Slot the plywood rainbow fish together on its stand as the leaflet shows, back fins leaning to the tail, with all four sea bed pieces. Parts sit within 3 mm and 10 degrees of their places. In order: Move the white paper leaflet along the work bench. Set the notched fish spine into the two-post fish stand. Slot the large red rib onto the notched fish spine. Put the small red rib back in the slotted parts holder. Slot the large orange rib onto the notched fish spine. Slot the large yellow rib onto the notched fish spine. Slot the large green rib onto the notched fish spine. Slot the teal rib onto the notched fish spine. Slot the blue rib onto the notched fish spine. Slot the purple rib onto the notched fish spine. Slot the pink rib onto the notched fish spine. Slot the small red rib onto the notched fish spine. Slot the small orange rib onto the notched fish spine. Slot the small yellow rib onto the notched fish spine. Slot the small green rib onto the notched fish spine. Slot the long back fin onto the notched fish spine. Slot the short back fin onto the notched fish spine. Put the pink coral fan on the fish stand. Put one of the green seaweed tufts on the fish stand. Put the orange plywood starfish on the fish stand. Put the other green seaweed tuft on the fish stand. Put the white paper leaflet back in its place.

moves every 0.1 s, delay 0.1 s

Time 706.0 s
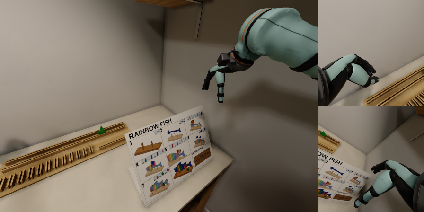C531 R545541344500600500484500599081t513489603i518588605m503589606e605524285 L342573339542584534553508416011t513472604i517449605m503449605e372566243 E490521

B506483430
B505484435
B505487442
B504489451
B503491461
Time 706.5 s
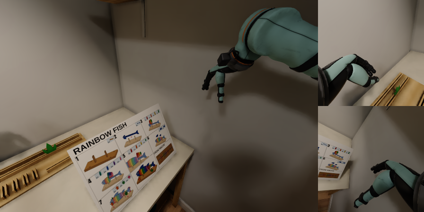C531 R545542344500600500484500599081t513489603i518588605m503589606e605524284 L342573339542584534553508416011t513472604i517449605m503449605e372566245 E490521

B502493470
B502496481
hold
hold
hold
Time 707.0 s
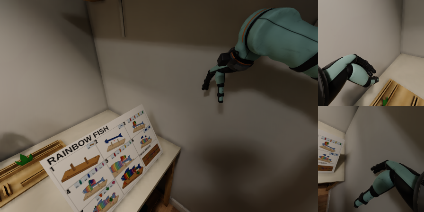C531 R545542344500600500484500599081t513489603i518588605m503589606e608524282 L342573339542584534553508416011t513472604i517449605m503449605e373566248 E490521

hold
hold
hold
hold
hold
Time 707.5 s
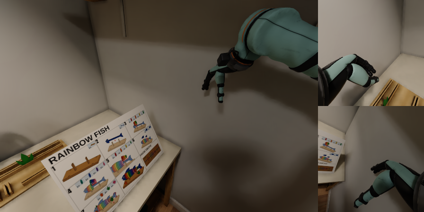C531 R545542344500600500484500599081t513489603i518588605m503589606e608524283 L342573339542584534553508416011t513472604i517449605m503449605e374566248 E490521

hold
E507502
E529507
E562514
E595521
E620526
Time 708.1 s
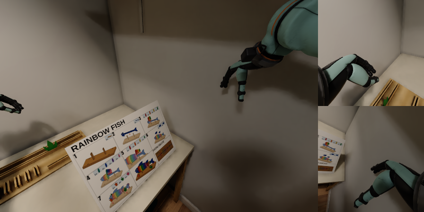C533 R563541335500600500499500600081t513489603i518588605m503589606e616524265 L362572362547584527539508408011t513472604i517449605m503449605e379565267 E499523

E633529
E631529
E615525
E587519
E551511
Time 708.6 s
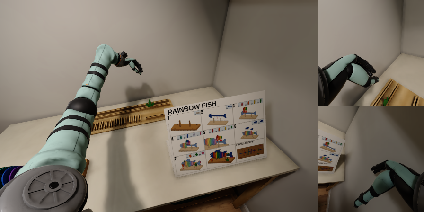C539 R618538273500600500561500579081t513489603i518588605m503589606e615521186 L476570419554584492474508404011t513472604i517449605m503449605e431563334 E538531

hold
hold
hold
hold
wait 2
L500509498500499500500
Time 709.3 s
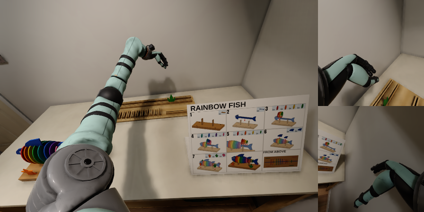C540 R623538258500600500571500571081t513489603i518588605m503589606e610521172 L500569421552584486462508408011t513472604i517449605m503449605e445562342 E545533

L499521498500497500500
L499532499499493499500
L499541498499489498500
L499545498499488498500
L499545498499487497500
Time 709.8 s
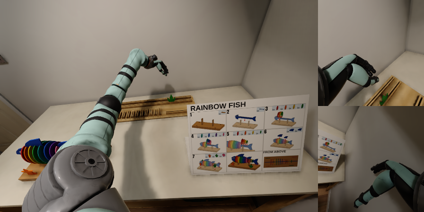C540 R623538258500600500571500571081t513489603i518588605m503589606e609521172 L500584421555583490472507404011t513472604i517449605m503449605e440572339 E545533

L500545498499487497500
L499545498499487498500
L500544497499487498500
L500541497499488498500
L500531498499493499500
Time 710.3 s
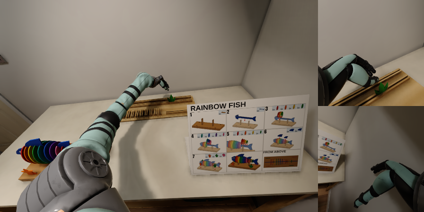C540 R623538258500600500571500571081t513489603i518588605m503589606e610521172 L500610421560580503497505400011t513472604i517449605m503449605e436586333 E545533

L500521499499497500500
L499510499
hold
hold
hold
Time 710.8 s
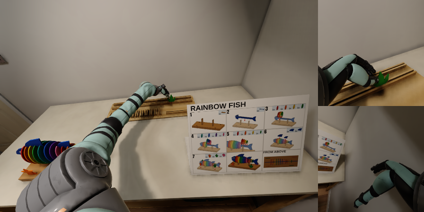C540 R623538258500600500571500571081t513489603i518588605m503589606e610521172 L500620421560580506504504400011t513472604i517449605m503449605e438591331 E545533

L500498499
L501499499
L505505499
L509510500
L511512500
L509511499
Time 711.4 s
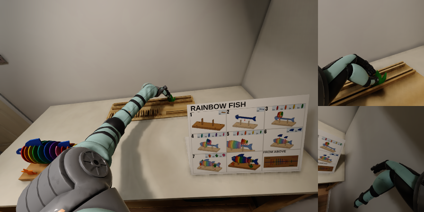C540 R623538258500600500571500571081t513489603i518588605m503589606e610521172 L503624422560580506504504400011t513472604i517449605m503449605e440591331 E545533

L505505499
L501500499
hold
hold
Lt499495500i500505500m500505500
hold
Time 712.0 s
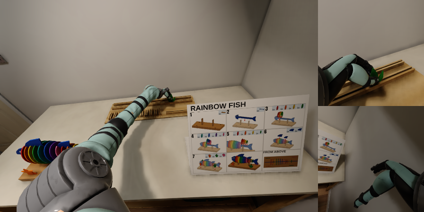C540 R623538258500600500571500571081t513489603i518588605m503589606e610521172 L505627422560580506504504400010t513472604i517449605m503449605e443592331 E545533

Lt500495500i500505500m500506500
Lt500495500i500506500m500506500
Lt500498499i500502499m500501499
L500498499501500500500t500496498i500503498
Lt501495498
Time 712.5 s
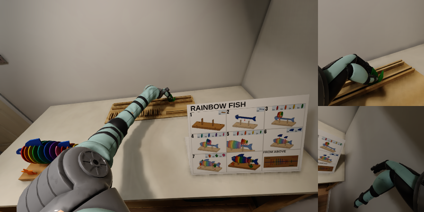C540 R623538258500600500571500571081t513489603i518588605m503589606e610521172 L505627422560580506504504400001t512469605i517455606m503455606e443592331 E545533

Lt501494498i500503499m500502499
L499496498
L499494498
L500490499
L500484499
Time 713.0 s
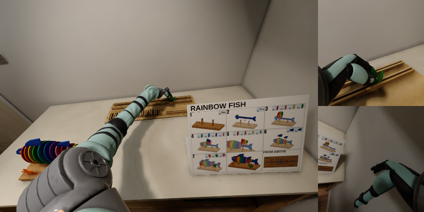C540 R623538258500600500571500571081t513489603i518588605m503589606e609521172 L505626421560580506504505400001t513468604i518454605m503454605e443592331 E545533

L497476497500501500500
L492468494499502500500
L489462491497504501500
L487458490495506501500
L486456490494508501500
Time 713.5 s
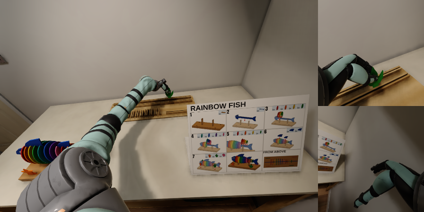C540 R623538258500600500571500571081t513489603i518588605m503589606e610521172 L501610419559581502500502400001t513468604i518455605m503454605e437588332 E545533

L486454490494508502500
L487454490494508502500
L487454490494508501500
L486455490494508501500
L487456490494507502500
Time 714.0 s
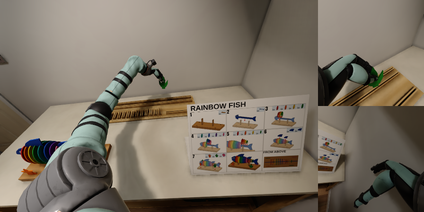C540 R623538258500600500571500571081t513489603i518588605m503589606e610521172 L494586414556581484485491402001t513468604i518455605m503454605e431574336 E545533

L489462491495505501500
L491471492497503500500
L495482495
L498492498
hold
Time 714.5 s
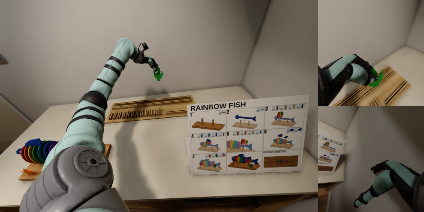C540 R623538258500600500571500571081t513489603i518588605m503589606e610521172 L489571410553581475479484403001t513468604i518455605m503454605e430563338 E545533

hold
L500498498
B498502503
B492506513
B482512527
B473517541
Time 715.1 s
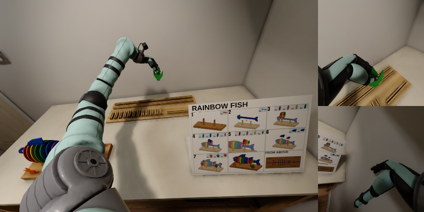C540 R622538258499600500571501571081t513489603i518588605m503589606e608521172 L489571410553581475479484403001t513468604i518455605m503454605e428563338 E545533

B466522552
B459526561
B455529568
B453529571
B453529571
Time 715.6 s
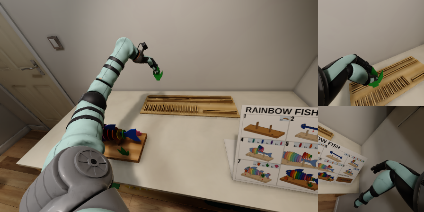C540 R622537258500600500571500571081t513489603i518588605m503589606e609521171 L489571410554581475479484403001t513468604i518455605m503454605e429563337 E545533

B455528569
B458526563
B464523554
B472519543
Lt500495499i500504499m500502500 B480513531
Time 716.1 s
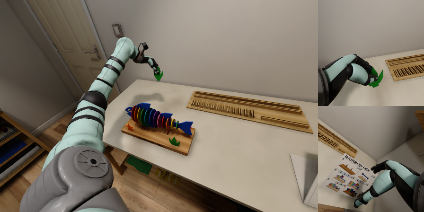C540 R623537258500600500571500571081t513489603i518588605m503589606e611521172 L490571410554581475479484403001t513468604i518455605m503454605e432563338 E545533

B490507516
hold
hold
hold
hold
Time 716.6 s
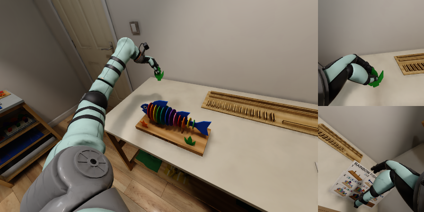C540 R624538259500600500571501571081t513489603i518588605m503589606e610521172 L490571410553581475479484403001t513468605i518455606m503454606e431563338 E545533

hold
hold
hold
hold
hold
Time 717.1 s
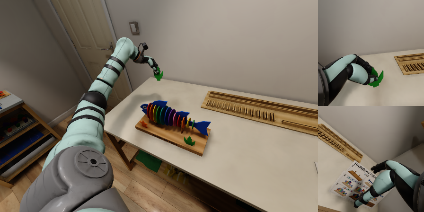C540 R623538258500600500571500571081t513489603i518588605m503589606e610521172 L489571410554581475479484403001t513468605i518455606m503454606e430563338 E545533

hold
L496509496500501500500
L492522493499502500500
L489533492497504501500
L488541491495506502500
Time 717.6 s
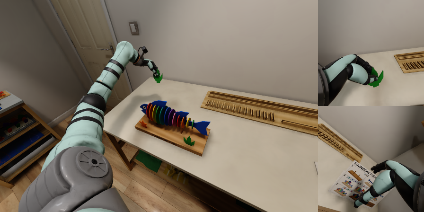C540 R623538258500600500571500571081t513489603i518588605m503589606e610521172 L488576409553581474478484404001t513468605i518455606m503454606e428566337 E545533

L488545490494508502500
L487545490494509502500
L487544490494508503500
L487544489494508503500
L487544489494508502500
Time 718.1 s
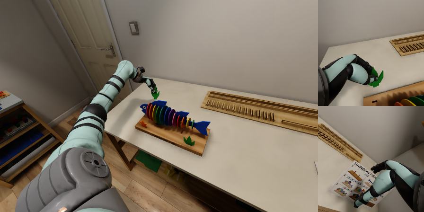C540 R623538258500600500571500571081t513489603i518588605m503589606e610521172 L481601404545579458465473410001t513468605i518455606m503454606e427575334 E545533

L488542490495507502500
L491533492497505502500
L494521494
L496510496
hold
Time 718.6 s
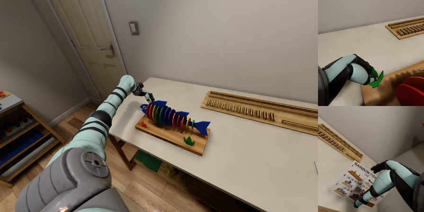C540 R623538258500600500571500571081t513489603i518588605m503589606e610521172 L475622399538576448457465417001t513468605i518455606m503454606e429582332 E545533

hold
hold
L501499499499500500500
L501500500
L501500501
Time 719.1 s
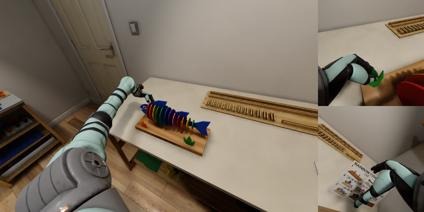C540 R623538259500600500571500571081t513489603i518588605m503589606e610521172 L475623399538576447457464417001t513468605i518455606m503454606e430582332 E545533

L501499501501500500500
L500498498507500497500
L498496494513500493500
L496496492514500492500
L496497492512500492500
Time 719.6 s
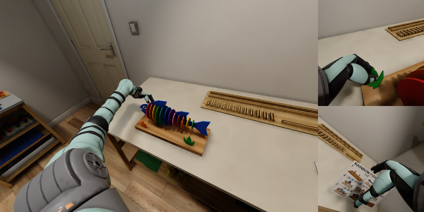C540 R623538258500600500571500571081t513489603i518588605m503589606e610521172 L475623399543580457455478414001t513468605i518455606m503455606e425585329 E545533

L496498493511500493500
L497500493511500493500
L497501492510500494500
L496501492509500495500
L497500494505500496500
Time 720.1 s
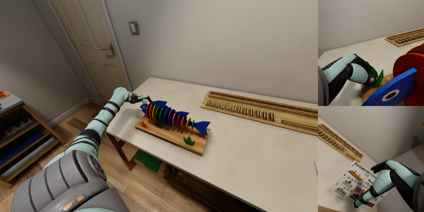C540 R623538259500600500571500571081t513489603i518588605m503589606e610521172 L473623397552581472454499411001t513468605i518455606m503455606e417594319 E545533

hold
hold
hold
L500500499
L499501498
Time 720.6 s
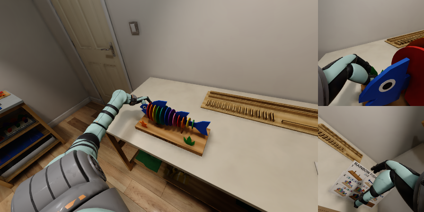C540 R623538259500600500571500571081t513489603i518588605m503589606e610521172 L473624396555580476454505411001t513468605i518455606m503454606e416596316 E545533

hold
hold
L500498499
hold
hold
